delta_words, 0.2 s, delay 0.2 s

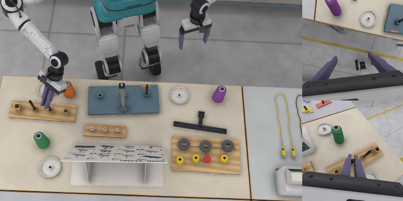R -432 1568 689, -36 82 -44, -77 0 63, 11. L 260 1503 1001, 3 100 -9, -95 0 -33, 116. Base. Camera 1677, 3 91 42, 100 -4 0

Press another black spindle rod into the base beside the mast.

R right 50 up 23 away 12 tipaway 0 close 4 L left 23 down 41 near 76 tipnear 2 ccw 4 tipright 1 B500500500
